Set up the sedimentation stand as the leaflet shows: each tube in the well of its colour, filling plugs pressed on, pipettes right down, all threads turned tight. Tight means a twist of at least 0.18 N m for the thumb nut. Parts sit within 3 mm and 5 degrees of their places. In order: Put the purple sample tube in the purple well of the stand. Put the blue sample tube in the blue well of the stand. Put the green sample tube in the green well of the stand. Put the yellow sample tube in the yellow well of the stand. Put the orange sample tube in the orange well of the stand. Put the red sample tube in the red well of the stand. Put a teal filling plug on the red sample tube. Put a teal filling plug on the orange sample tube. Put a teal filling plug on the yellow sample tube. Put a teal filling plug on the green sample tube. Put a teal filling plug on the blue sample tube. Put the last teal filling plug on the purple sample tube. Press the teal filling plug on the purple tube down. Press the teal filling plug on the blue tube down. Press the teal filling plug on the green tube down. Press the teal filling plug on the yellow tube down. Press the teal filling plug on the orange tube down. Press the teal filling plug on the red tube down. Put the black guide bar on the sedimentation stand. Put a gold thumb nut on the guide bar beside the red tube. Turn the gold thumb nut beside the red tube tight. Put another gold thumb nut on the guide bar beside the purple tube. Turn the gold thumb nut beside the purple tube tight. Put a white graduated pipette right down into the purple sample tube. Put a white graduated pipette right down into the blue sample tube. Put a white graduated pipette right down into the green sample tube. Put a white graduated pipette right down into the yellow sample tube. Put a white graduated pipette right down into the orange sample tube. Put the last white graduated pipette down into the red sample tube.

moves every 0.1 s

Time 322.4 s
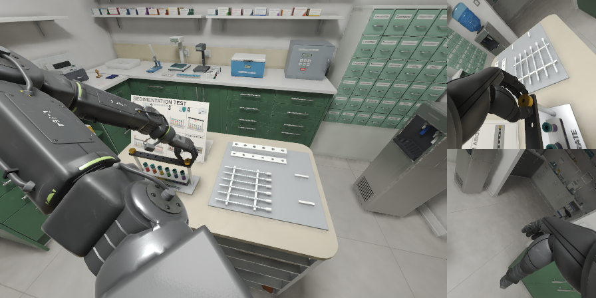C541 R624571214500600500599500513080t513490603i518589604m503590605r489590602l476588586e577511140 L466610360500600501400500499019t512477604i520445606m505445605r492465547l482465543e415520310 E554541

L499500499499568500500
L499499499499564500500e511530534
L499500499499556500500
L499499499499539500500
hold
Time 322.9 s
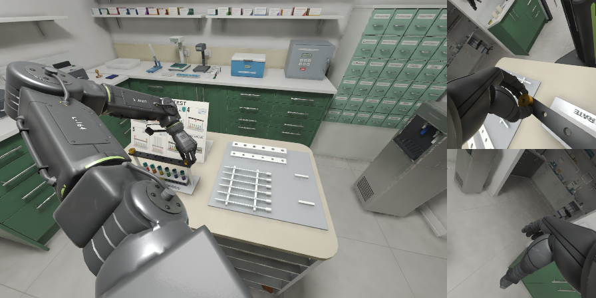C541 R624571214500600500599500513080t513490603i518589604m503590605r489590602l476588586e577511140 L466610360501600500427500568019t512477604i520445606m505445605r492465547l481465543e418531322 E554541

hold
hold
hold
hold
Lt500492498i500505499m500505499r500499500
Lt500497500i500502500m500502500r500499500
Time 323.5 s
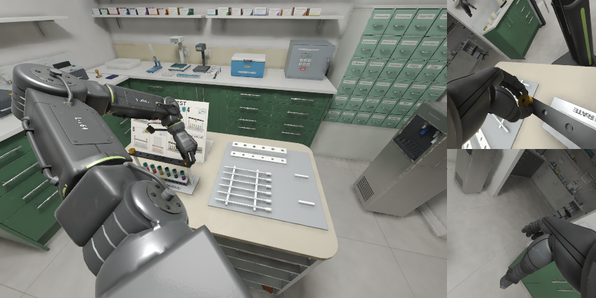C541 R624571214500600500599500513080t513490603i518589604m503590605r489590602l476588586e576511140 L465610360500600500430500572019t512477604i520445606m505445605r492464547l481465543e419532323 E554541

Lt500501500i500499500m500499500r500501500
Lt500501500i499499500r500501500
Lt500502500i500498500m500498500
Lt500502500i500497500m500498500
L500500499t500505500i500494500m500495500r500500501l500501501
Lt501504500r500502502
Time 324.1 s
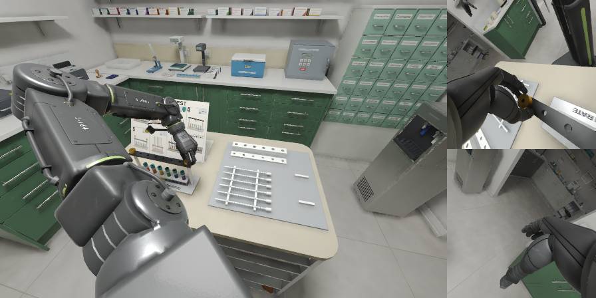C541 R624571214500600500599500513080t513490603i518589604m503590605r489590602l476588586e577511140 L466610360500600500430500571029t512481604i520439606m505440606r492465548l481465544e419532323 E554541

Li500498500r500501505l500501502
Li500500499l501501505
L500499499500498500500r500500503
L500498499500487500500r500500502
L499497499500473500500r500500502
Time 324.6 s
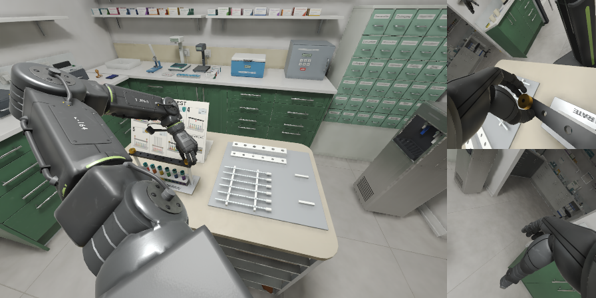C541 R624571214500600500599500513080t513490603i518589604m503590605r489590602l476588586e577511140 L466610360500600499425500566032t513483604i520438605m505438606r492466553l482467549e419531323 E554541

L499497498501455500500l500500501
L499498498501441500500r500500502e486475467
L499498498500431500500
L499498498500426499500
L499499498500424499500l500501501
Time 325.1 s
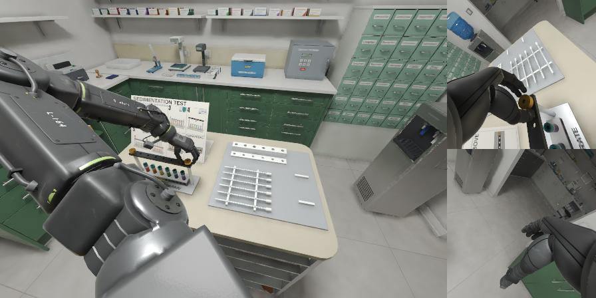C541 R624571214501600500599499513080t513490603i518589604m503590605r489590602l476588586e577511140 L466610360500600500401500489032t513483604i520438605m505438606r492466555l482467549e415521312 E554541

L499499499500423500500
L499499499500422500500
L499498499501422500500
L498499498501422500500
L498499498501423501500e545476523
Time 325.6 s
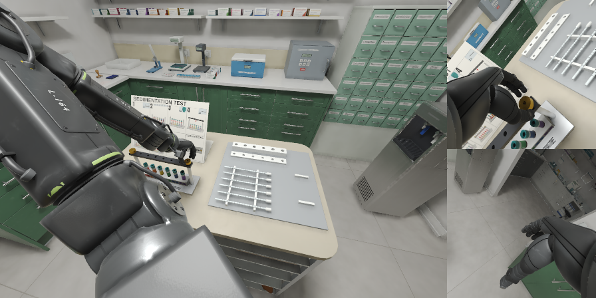C541 R624571214501600500599499513080t513490603i518589604m503590605r489590602l476588586e577511141 L467610361501600500462500408032t513483604i520438605m505438606r492466555l482468550e425506309 E554541

L497501498500423501500
L497501498500424501500e531503534
L498501497500428501500
L498501495499436502500
L499501495499455502500
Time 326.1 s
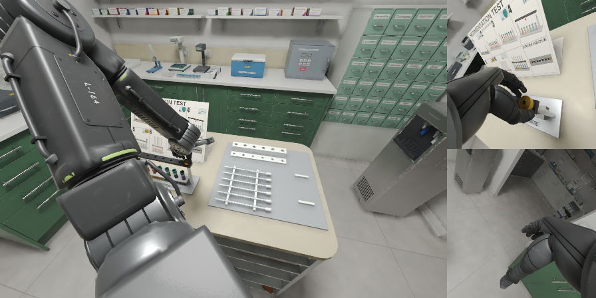C541 R624571214500600500599500513080t513490603i518589604m503590605r489590602l476588586e577511140 L466610361501600501555500417032t513483604i520438605m505438606r492466555l482468550e436506320 E554541

L499500496499475501500
hold
L500499498500496500500
hold
hold
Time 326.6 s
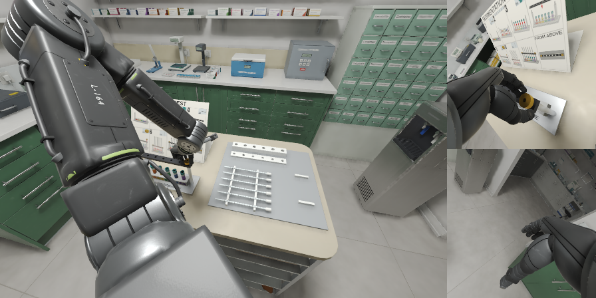C541 R624571214500600500599500513080t513490603i518589604m503590605r489590602l476588586e577511140 L466610360500600500567500426032t513483604i520438605m505438606r492466555l482468550e437508324 E554541

hold
L498502500t500497500i500502500m500504499
L497503501t500495500i500507500m500506499
Lt500495500i500504500
L498502500t500496500i500504500m500505500
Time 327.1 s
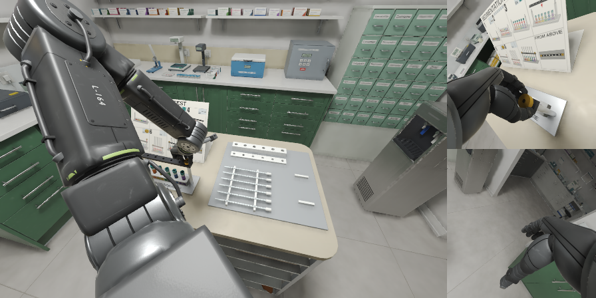C541 R624571214500600500599500513080t513490603i518589604m503590605r489590602l476588586e577511140 L465611361500600500567500426023t513479605i520443605m505444605r492466555l482468550e437509324 E554541

Lt500501500i500504500m500504500
L499500499500502500500
L499500499500511500500t500495499i499500500m500500499
L499500499500523500500t501489498i499501499m500501499r500500498l501499498
L499499499500538500500t501487497i499504499m500504499
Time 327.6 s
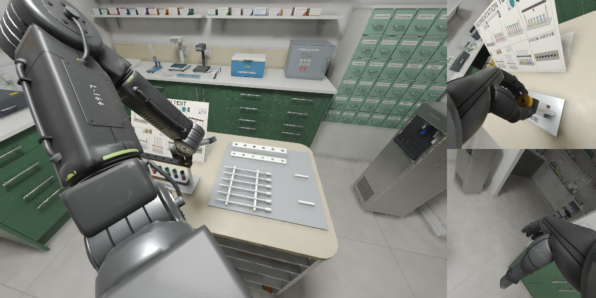C541 R624571214500600500599500513080t513490603i518589604m503590605r489590602l476588586e577511140 L465611361500600500556500417020t513478605i519445605m505446604r492466554l482467549e436508323 E554541

L499499499500551500500i500505499m500504499r500500497l501500498
L499499499500560500500t500488497i500505499m500505499l500500498
L498499499500565500500r500500498l500500498
L498499499500567500500r500500498l500500498
L498500498500568500500m500504498r500500498l500500498
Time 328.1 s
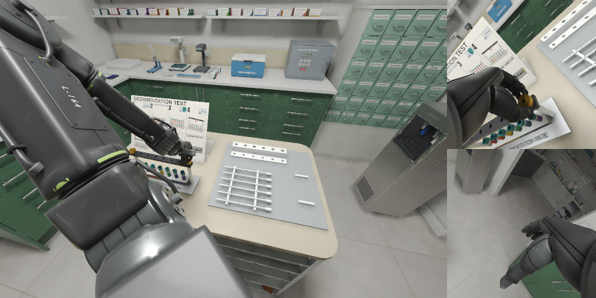C541 R624571214500600500599500513080t513490603i518589604m503590605r489590602l476588586e577511141 L466611361500600500477500403019t513478605i520446605m505447605r492466551l482467546e429505313 E554541

L498500498500569500500
L497500498500569500500t499488497r500500498l500499498
L497500498500569500500e471532495
L497500499500568500500
L497500499500568500500m500505498r500499499l500499499
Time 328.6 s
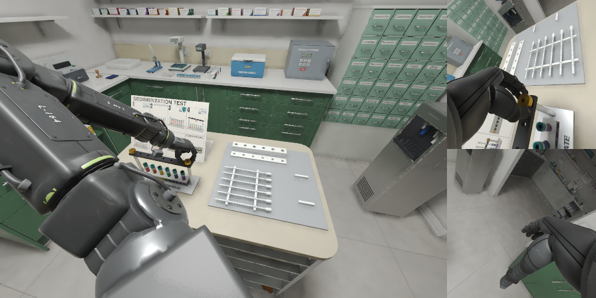C541 R624571214500600500599500513080t513490603i518589604m503590605r489590602l476588586e577511140 L466611361500600500407500462019t513477604i520445605m505445605r492466549l482466544e417515308 E554541

L497500499500568500500
L498500500500568500500
L498500500500567500500t500491498i499506498m500507498r500499499e507533533
L498500500500563500500
L498500500500556500500
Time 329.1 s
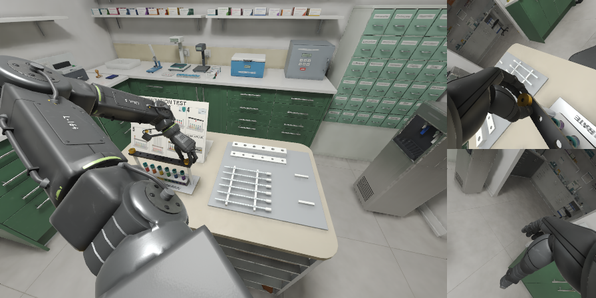C541 R624571214500600500599500513080t513490603i518589604m503590605r489590602l476588586e576511140 L465611361500600500414500551019t512476604i520444605m505445605r492465548l482465543e416528318 E554541

L498500500500539500500
Lr499499499l500500499
hold
hold
hold
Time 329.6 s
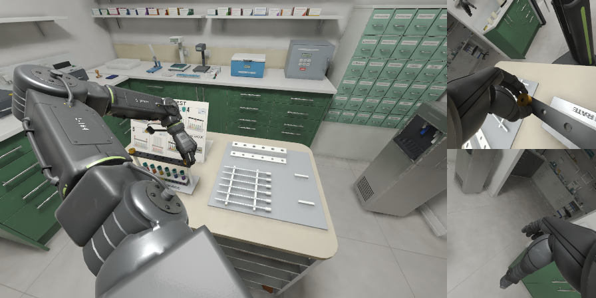C541 R624571214500600500599500513080t513490603i518589604m503590605r489590602l476588586e576511140 L465611361501600500430500571019t512476604i520444605m505444605r491464547l482465542e419532324 E554541

hold
Lt501496499i500503500m500504499
Lt501500500i500501500m500501500
Lt500501500i500499500m500499500
Lt500502500i500498500m500499500
Lt500502500i500498500m500498500
Lt500503500i500498500m500498500
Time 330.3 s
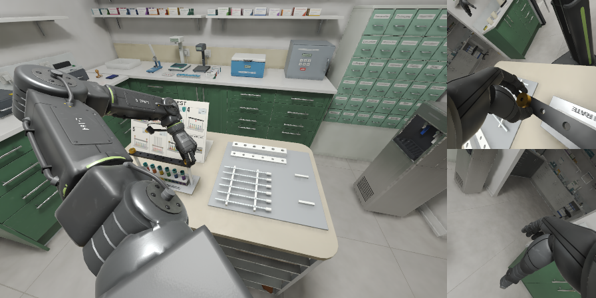C541 R624571214500600500599500513080t513490603i518589604m503590605r489590602l476588586e577511140 L465611361500600500430500571024t512478604i520441605m504441606r491464547l482465542e419532324 E554541

Lt500505500i500496500m500496500r500501503l501501502
Lt501505500m501496499l501502505
Li500499500r500501506l500501503
Lt501503500m501500500r500501504l500501502
L500498499500493500500r500500503l500500501
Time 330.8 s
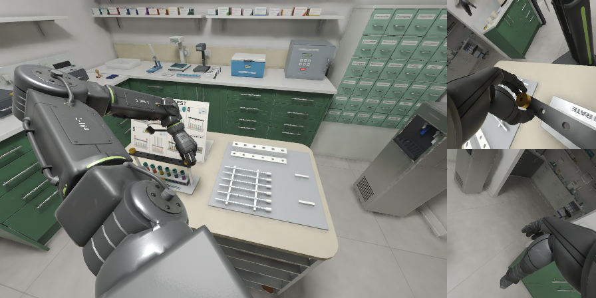C541 R624571214500600500599500513080t513490603i518589604m503590605r489590602l476588586e577511140 L465611361500600500429500571033t513483604i520439605m506437605r491466553l482467546e419532324 E554541

L500498498500480500500r500500502l500500501
L500497498500464500500l500500501
L499498498500448500500t500499500i500499500r500500502l500500501e487478471
L499498498500436500500l501500501
L499498498500428500500l501500501
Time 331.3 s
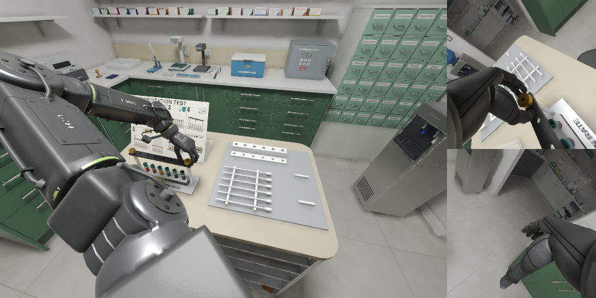C541 R624571214500600500599500513080t513490603i518589604m503590605r489590602l476588586e577511140 L466611361500600500402500519033t513483604i520438605m506438605r491466555l482467548e416526316 E554541

L499498498500424500500r500501501l500500501
L499499498500423499500l500500501
L499499499501422499500l500500501
L499499499501422500500
L498499499501422500500
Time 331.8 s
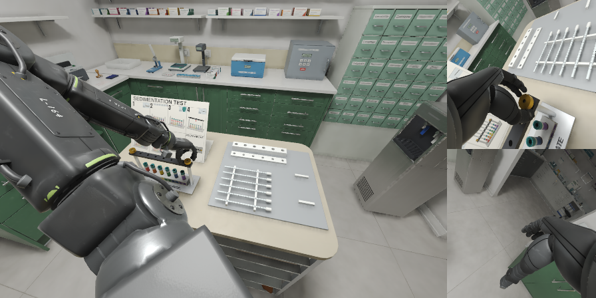C541 R624571214501600500599499513080t513490603i518589604m503590605r489590602l476588586e577511141 L466610361501600499435500424033t513483604i520438605m506438605r491467556l482467549e420510307 E554541

L498499498500423501500e543472520
L497500498500423501500
L497501498500423501500e542492534
L498501497500425501500e525509535
L498501496500430501500
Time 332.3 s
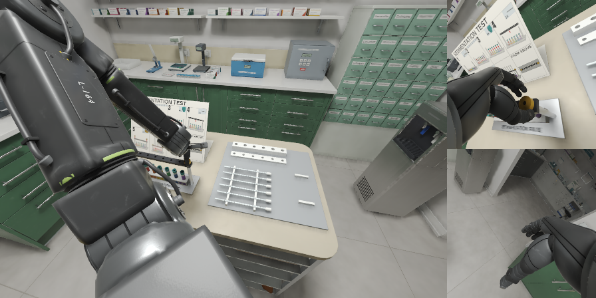C541 R624571214501600500599499513080t513490603i518589604m503590605r489590602l476588586e576511140 L465610362502600501534500406033t513483604i520438605m506438605r491467556l482467549e434504317 E554541

L499501495499445502500
L499500496499465501500
L499500496499483501500
hold
hold
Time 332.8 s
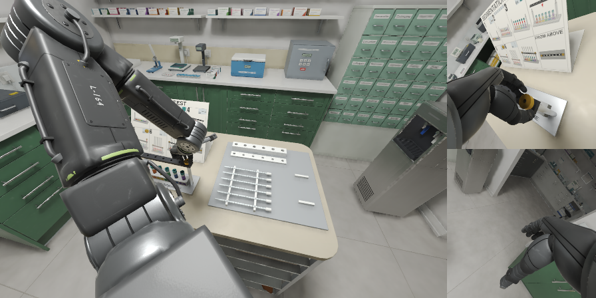C541 R624571214500600500599500513080t513490603i518589604m503590605r489590602l476588586e577511140 L465610360500600500568500426033t513483604i520438605m506438605r491467556l482467549e436509324 E554541

L500500499
hold
Lt500495500i500506500m500505500
L499501500
L499501499i500506500m500506500
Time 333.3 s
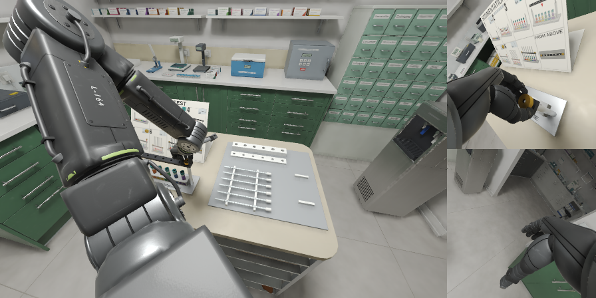C541 R624571214500600500599500513080t513490603i518589604m503590605r489590602l476588586e577511140 L465611361500600500568500426025t513480604i520443606m506442605r491467556l482467549e436509324 E554541

L499501499t500501500i500505500m500506500
Lt500497499i499502499m500501499r500500499
Lt500492498i499503498m499502498r500500498l501500499
L500500499500506500500t501488497i499504498m499503497r500500497l501500498
L499500499500516500500m500503499
L499499499500531500500t501490498i499505499m500503499r500500497l500500498
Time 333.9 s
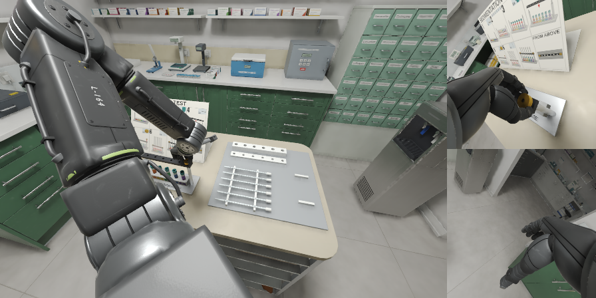C541 R624571214500600500599500513080t513490603i518589604m503590605r489590602l476588586e576511140 L465611360500600500563500422020t513478604i520445605m505446604r492467553l482467548e436509324 E554541

L498499499500545500500l500500498
L499499499500556500500r500500498
L499499499500563500500t500490498r500500498l501499498
L499500499500567500500
L498500498500568500500i500504499r500500498l500499498
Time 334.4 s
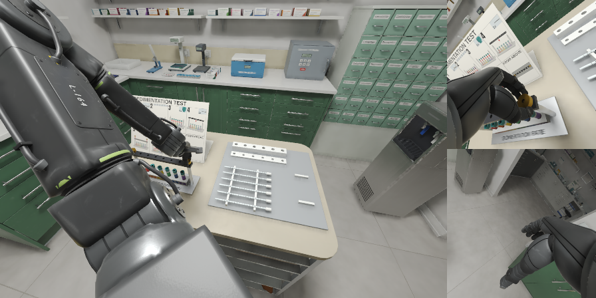C541 R624571214500600500599500513080t513490603i518589604m503590605r489590602l476588586e577511141 L466611361500600500495500400020t513478604i519446605m505446604r492467550l483466545e430505314 E554541

L498500498500568500500
L497500498500569500500
L497500498500569500500r500499499l500499499
L497500499500569500500e474534500
L497500499500568500500
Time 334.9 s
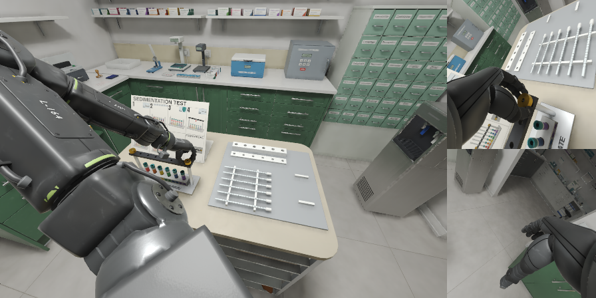C541 R624571214500600500599500513080t513490603i518589604m503590605r489590602l476588586e577511140 L466611361500600500416500445020t513477604i520445605m505445604r492466548l482465543e418513308 E554541

L497500499500568500500
L498500499500568500500t499491498i499506499m500504499r500499499
L498500500500568500500
L498500500500566500500
L498500500500561500500e511529531
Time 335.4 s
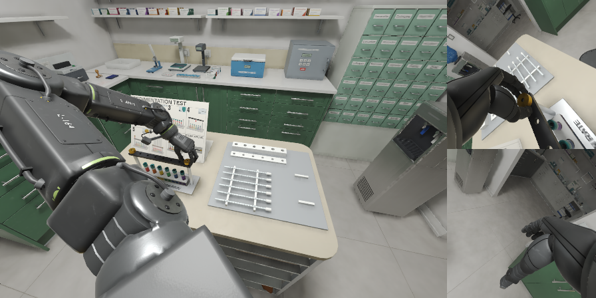C541 R624571214500600500599500513080t513490603i518589604m503590605r489590602l476588586e577511140 L465611361500600501407500536019t512476604i520444606m505444605r492465548l482465543e416526317 E554541

L498500500499548500500
L498500500500529500500t501493498m500506498r500499499
L498500499500514501500
hold
hold
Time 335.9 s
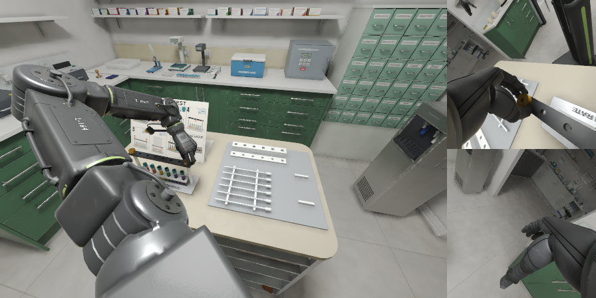C541 R624571214500600500599500513080t513490603i518589604m503590605r489590602l476588586e576511140 L465611361500600500430500571019t511476604i520444606m505444605r492464547l482465543e418532323 E554541

L498500500500500500500
hold
Lt503493498
Lt501497499i500503499m500503499
Lt499500500i500501500m500501500
Lt500501500i500499500m500499500
Lt500502500i500498500m500499500
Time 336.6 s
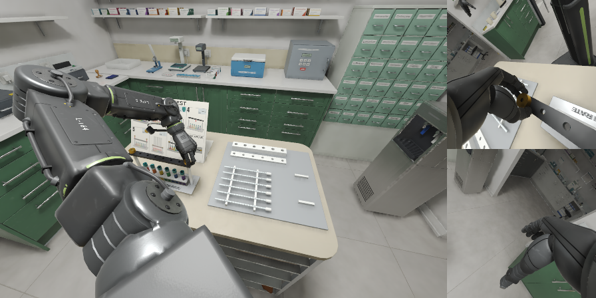C541 R624571214500600500599500513080t513490603i518589604m503590605r489590602l476588586e576511140 L465611361500600500430500572022t511477604i520443606m504442605r492464547l482465543e419532324 E554541

Lt500503500i500498500m500498500
L500500499t500503500i500498500m500498500
Lt500504500i500497500m500497500
Lm500497500
hold
